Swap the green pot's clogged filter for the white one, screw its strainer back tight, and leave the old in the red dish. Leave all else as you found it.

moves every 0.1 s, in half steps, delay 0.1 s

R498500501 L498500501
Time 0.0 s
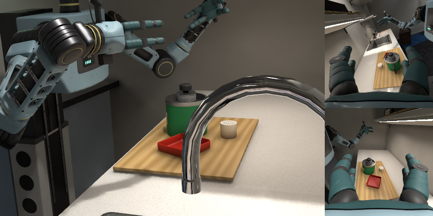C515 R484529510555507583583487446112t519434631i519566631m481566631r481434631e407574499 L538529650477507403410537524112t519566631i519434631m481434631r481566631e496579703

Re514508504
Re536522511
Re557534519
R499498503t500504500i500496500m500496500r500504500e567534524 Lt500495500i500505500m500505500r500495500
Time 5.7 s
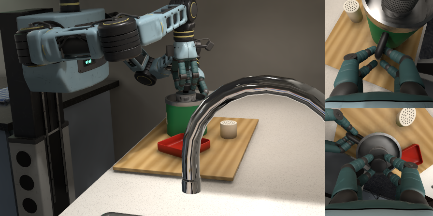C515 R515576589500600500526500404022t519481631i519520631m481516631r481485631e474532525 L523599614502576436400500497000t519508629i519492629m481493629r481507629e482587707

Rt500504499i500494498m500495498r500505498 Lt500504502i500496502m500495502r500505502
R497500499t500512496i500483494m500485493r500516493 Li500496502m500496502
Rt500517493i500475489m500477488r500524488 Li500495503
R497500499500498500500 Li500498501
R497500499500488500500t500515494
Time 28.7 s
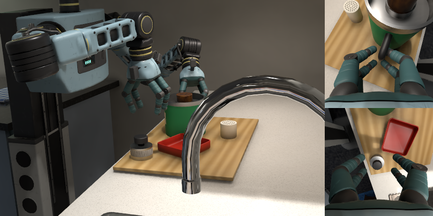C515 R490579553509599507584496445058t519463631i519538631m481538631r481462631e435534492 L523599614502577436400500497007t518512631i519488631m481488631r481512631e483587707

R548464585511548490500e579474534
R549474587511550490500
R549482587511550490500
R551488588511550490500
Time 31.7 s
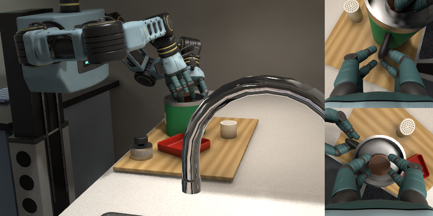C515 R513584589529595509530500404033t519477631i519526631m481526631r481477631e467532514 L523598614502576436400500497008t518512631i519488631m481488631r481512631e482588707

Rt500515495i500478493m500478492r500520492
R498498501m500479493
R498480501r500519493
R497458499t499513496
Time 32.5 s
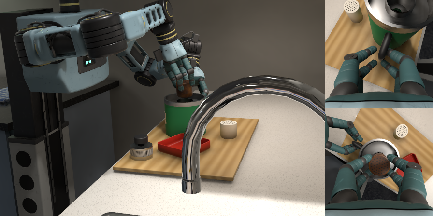C515 R513570588529595509528500404030t519479630i519525631m481524631r481478630e466526514 L523598614502576436400500497008t518512631i519488631m481488631r481512631e482588707

R491472418500520500500
R490504391501524502500
R488534377501528502500
R486552374500530500500
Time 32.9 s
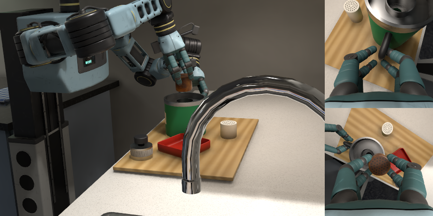C515 R512568572529595506516501401030t519479630i519525631m481524631r481479630e456527505 L523598614502576435400500497008t518512631i519488631m481488631r481512631e482588707

R487570382498532501500
R488586396498530501500
R491598423498526501500
R494604451498520501500e471538483
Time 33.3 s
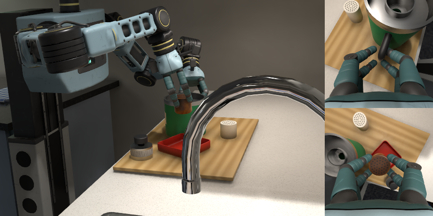C515 R511582554530595501499501400030t519479630i519525631m481524631r481479630e444534496 L523598614502576436400500497008t518512631i519488631m481488631r481512631e482588707

R494590477498514501500e490528495
R496568493
R496538499
hold
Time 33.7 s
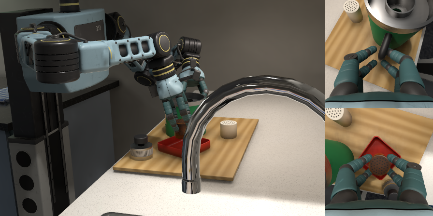C515 R511595551529596498492500400030t519479630i519525631m481524631r481479630e443539495 L523599614502576436400500497008t518512631i519488631m481488631r481512631e482588707

hold
R498500501
hold
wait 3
R499498503
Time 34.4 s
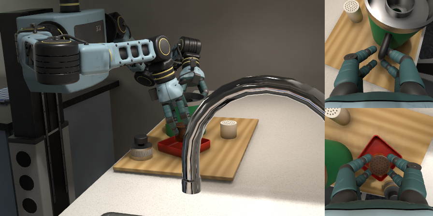C515 R510596551529596498492500400030t519479630i519525631m481524631r481479630e443539495 L523598614502576436400500497008t518512631i519488631m481488631r481512631e482588707

hold
R501498502
hold
hold
hold
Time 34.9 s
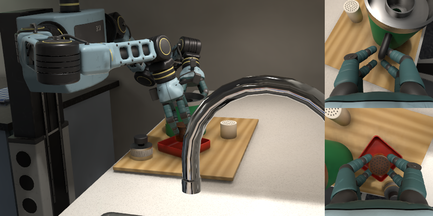C515 R511595551529596498492500400030t519479630i519525631m481524631r481479630e443539496 L523598614502576436400500497008t518512631i519488631m481488631r481512631e482588707

R499514503
R499530503498500501500
R499540503497500503500
R498536501
R498524501
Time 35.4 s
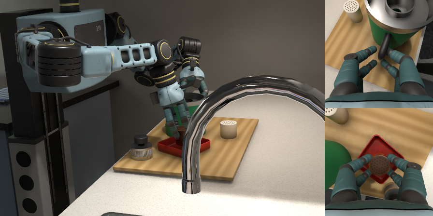C515 R511600551528596497493499400030t519479630i519525631m481524631r481479630e445541496 L523598614502576436400500497008t518512631i519488631m481488631r481512631e482588707

hold
hold
hold
hold
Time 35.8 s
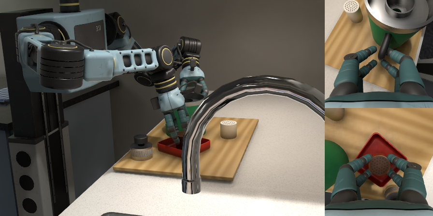C515 R511602551528596497492499400031t519478631i519525631m481525631r481478631e445541496 L523599614502576436400500497008t518512631i519488631m481488631r481512631e482588707

R498498501t500509498i500484496m500484496r500514496
Rt500503499i500495499m500495499r500505499
Rt500499500i500501500m500501500r500499500
R498494501t500497500i500503500m500503500r500497500
R498478501t500495500i500505500m500505500r500495500
R498454501t500485500i500514500m500513500r500485500
R501422504t500487500i500511500m500511500r500487500
R510400509501500502500t499492500i500506500m500507500r500491500
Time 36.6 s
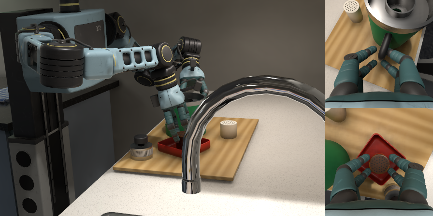C515 R511598551528596497492499400051t519467631i519534631m481533631r481468631e445539496 L523598614502576436400500497008t518512631i519488631m481488631r481512631e482588707

R529390522i500501500m500502500r500497500
R551394538501500504500e559454537
R574414555501500504500e584456560
R589440569502500506500
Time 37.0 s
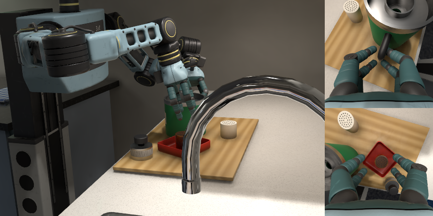C515 R516581555527596497492499400058t518463631i519537631m481537631r481463631e453532501 L522598613502577436400500497008t518512631i519488631m481488631r481512631e482588707

R598474576
R600506576501500504500
R591544568
R577572558501500502500
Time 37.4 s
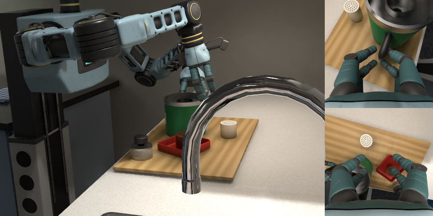C515 R533576567523597498492500400058t518463631i519537631m481537631r481463631e468530516 L523599614502577436400500497008t518512631i519488631m481488631r481512631e482588707

R556588540
R534590524500500500500
R517572511502502499500
R504552505
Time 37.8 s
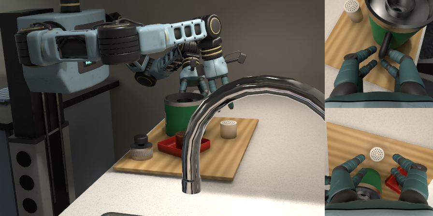C515 R542590574521598498492500400058t518463631i519537631m481537631r481463631e474537524 L523599614502576436400500497008t518512631i519488631m481488631r481512631e482588707

R500528500
hold
hold
hold
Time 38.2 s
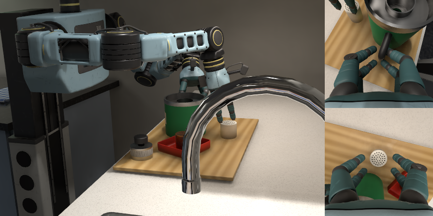C515 R543595575521598498491500400058t518463631i519537631m481537631r481463631e474538524 L523598614502576436400500497008t518512631i519488631m481488631r481512631e482588707

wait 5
R495500498
hold
hold
hold
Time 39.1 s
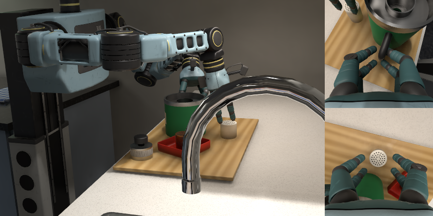C515 R543595574521598498491500400058t518463631i519537631m481537631r481463631e474538524 L523598614502576436400500497008t518512631i519488631m481488631r481512631e482588707

hold
R502510499t500505500i500495500m500495500r500505500
R506524500
R509536501498498501500t500505500i500495500m500495500r500505500
R507538502t500505500i500495500m500495500r500505500
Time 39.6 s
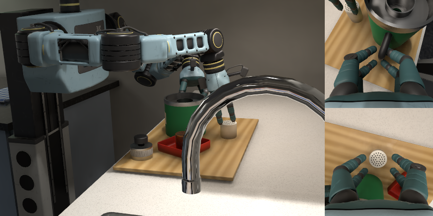C515 R543598575521598498491500400050t518467631i519534631m481533631r481467631e475540525 L523598614502576436400500497008t518512631i519488631m481488631r481512631e482588707

R503530501t500505500i500495500m500495500r500505500
R500522500500500500500t500505500i500495500m500495500r500505500
Rt500505500i500495500m500495500r500505500
Rt500505500i500495500m500495500r500505500
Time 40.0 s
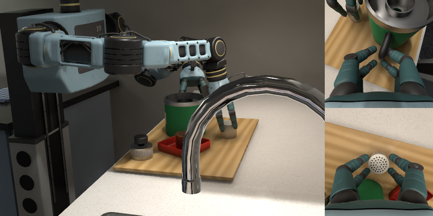C515 R545603575521598498492499400039t518473631i519528631m481528631r481472631e475542526 L523598614502576436400500497008t518512631i519488631m481488631r481512631e482588707

Rt500505500i500495500m500495500r500505500
Rt501500500i500495500m500494500r500505500
Rt500499500i500500499m500500499r500502500
R497500499t500506499i500492498m500492498r500507498
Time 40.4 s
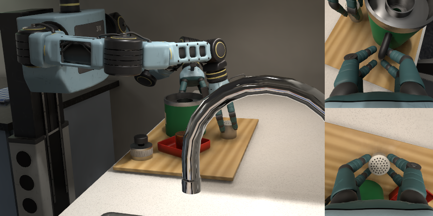C515 R545603575521598498492500400034t519475631i519525631m481525632r481476631e475542526 L523598614502576436400500497008t518512631i519488631m481488631r481512631e482588707

Rt500511497i500487496m500487496r500513496
Ri500486496m500485496r500514495
Ri500486496
R497494499r500513496
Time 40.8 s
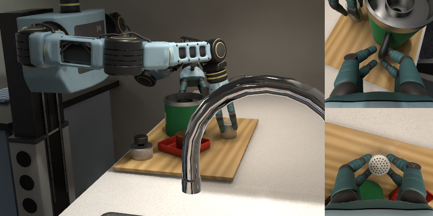C515 R545603575521598498492500400030t519478631i519524631m481523631r481478631e475542526 L523599614502576436400500497008t518512631i519488631m481488631r481512631e482588707

R496472501500496500500
R494442502500492500500
R489406504500486500500
R479382507500482500500
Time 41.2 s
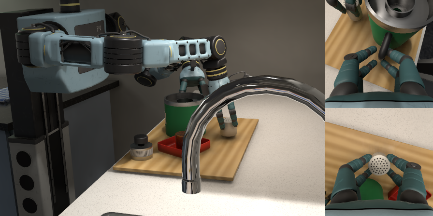C515 R544598575521598498495500400030t519478631i519524631m481523631r481478631e475539525 L523599614502576436400500497008t518512631i519488631m481488631r481512631e482588707

R465368514500478500500t500509498i500485496m500485496r500514496
R451368519500476500500t500510497i500483495m500483495r500516495
R435376526501476502500t499511497i500481494m500481494r500518494
R419388534501476502500t499512496i500480493m500481493
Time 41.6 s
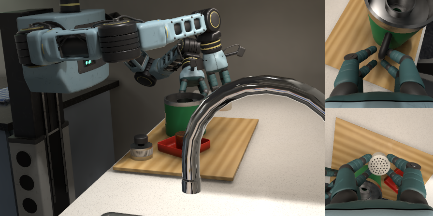C515 R539577577521598501507499400030t519478631i519524631m481523631r481478631e473529523 L523599614502576436400500497008t518512631i519488631m481488631r481512631e482588707

R400414543501476502500
R389446546500476500500
R395496544501478502500
R411540537501480502500
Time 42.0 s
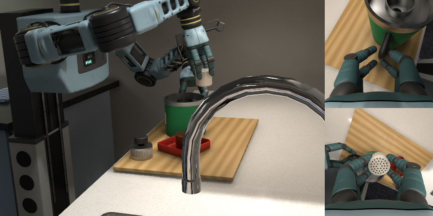C515 R523563584521598504521500402029t519478630i519523631m481523631r481478631e469525519 L523598614502576435400500497008t518512631i519488631m481488631r481512631e482588707

R441566524501484502500e495524487
R467568514501488502500
R485546505
R492524501501496502500
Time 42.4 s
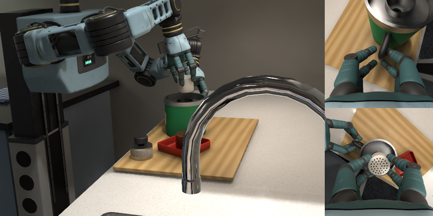C515 R514573589520598506529500404029t519478630i519523631m481523631r481478631e469529517 L523599614502576436400500497008t518512631i519488631m481488631r481512631e482588707

R496506499t500508498i501487496m501487496r501513496
Ri501487496m501487496r501513496
Ri501487496m501487496r501513496
Ri501486496m501487496r501513496
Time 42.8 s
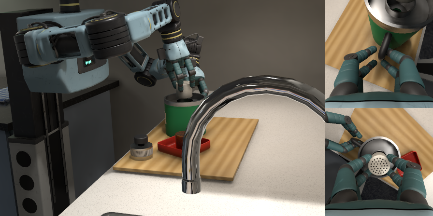C515 R514575589520598506530500405030t519478631i519524631m481523631r481478631e469529517 L523599614502576436400500497008t518512631i519488631m481488631r481512631e482588707

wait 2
R500502500498500501500
R500504500496500501500
R500510500
R498516501
R498522501
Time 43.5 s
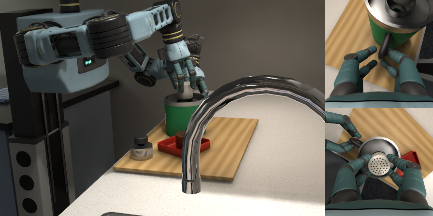C515 R514576589519598505530499405030t519478631i519524631m481523631r481478631e469529518 L523599614502576436400500497008t518512631i519488631m481488631r481512631e482588707

R496524499
R497526499
R497526499
R498526501
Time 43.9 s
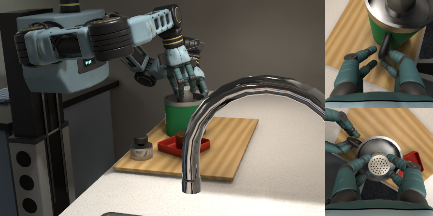C515 R514580589519598505530499405030t519478631i519524631m481523631r481478631e470531518 L523598614502576436400500497008t518512631i519488631m481488631r481512631e482588707

R498522501t499508498i501486496m501487496r501513496
R497514499i501486496m501487496r501513496
Ri501486496m501487496r501513496
Ri501486496m501487496r501513496
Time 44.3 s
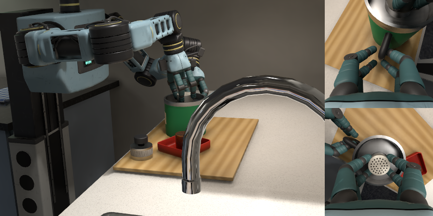C515 R514584589519598505530499405030t519478631i519524631m481523631r481478631e470533518 L523598614502576436400500497008t518512631i519488631m481488631r481512631e482588707

Ri501486496m501487496r501513496
Ri501486496m501487496r501513496
Ri501486496m501487496r501513496
Rt500504499i501493498m501493498r501506498
R498498501t501500500i500499500m500499500r500499500
Rt500498500i500502500m500502500r500498500
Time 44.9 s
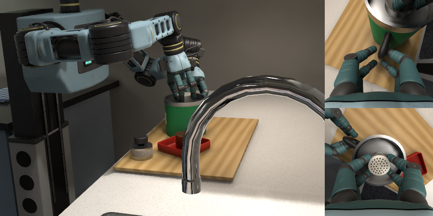C515 R514584589519598505530499405031t519477631i519525631m481524631r481477631e470533518 L523599614502576436400500497008t518512631i519488631m481488631r481512631e482588707

Rt500496500i500504500m500504500r500496500
R497482499500496500500t499493500i500506500m500506500r500494500
R495456498498488501500i500506500m500506500r500494500
R493424492497476503500i500503500m500504500
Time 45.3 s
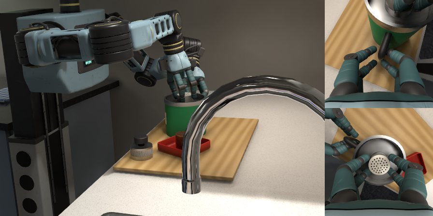C515 R514581589519598505532499405043t518471631i519530631m481529631r481471631e470532518 L523599614502576436400500497008t518512631i519488631m481488631r481512631e482588707

R488396483495466504500t500499500i500501500m500502500
R478386465494458506500
R462394443494452506500
R446422421494450506500
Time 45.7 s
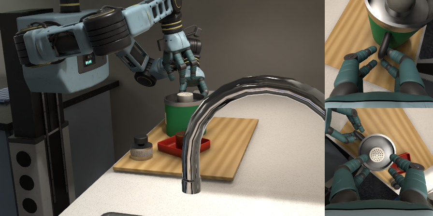C515 R511564584515599506552497415045t518470631i519531631m481531631r481470631e467525515 L523599614502576435400500497008t518512631i519488631m481488631r481512631e482588707

R433460402494450506500
R428500394492450507500
R426532390492450509500
R430554395492450509500e406536431
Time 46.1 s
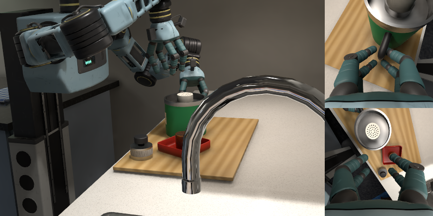C515 R500561568510599506575496434045t518470631i519531631m481531631r481469631e454527503 L523598614502576435400500497008t518512631i519488631m481488631r481512631e482588707

R434570400492450509500
R437582408492452507500
R439592413491452510500
R444596422492452507500
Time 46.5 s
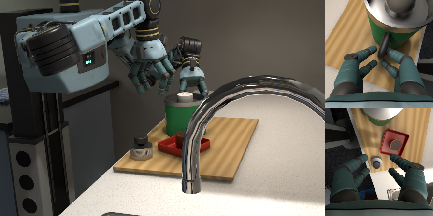C515 R490574551505600504590497457045t518470631i519531631m481531631r481469631e437534493 L523598614502576436400500497008t518512631i519488631m481488631r481512631e482588707

R452598434492454507500
R464588449494460506500
R477572470496470506500
R487548486497480503500
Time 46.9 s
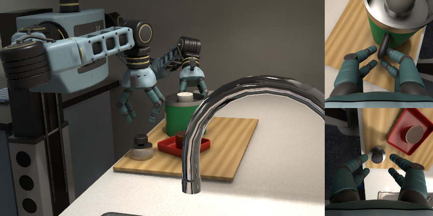C515 R483589542500600501598500480045t518470631i519531631m481531631r481469631e426540490 L522598613502576436400500497008t518512631i519488631m481488631r481512631e482588707

R494524496
hold
hold
hold
hold
